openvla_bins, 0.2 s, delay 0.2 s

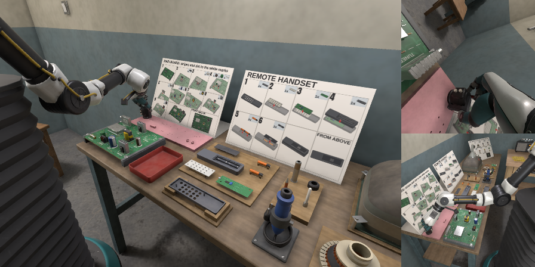R -271 -127 1074, 34 55 77, -78 -30 55, 30, tips 15 16 124, 15 79 125, 6 43 74, -10 40 66, -21 39 60. Base. Camera 465, 0 -88 -48

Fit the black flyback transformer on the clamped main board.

129 125 126 128 128 128 35 128 132 127 128 124 126 128 128 127 128 128 127 128 128 127 128 128 128
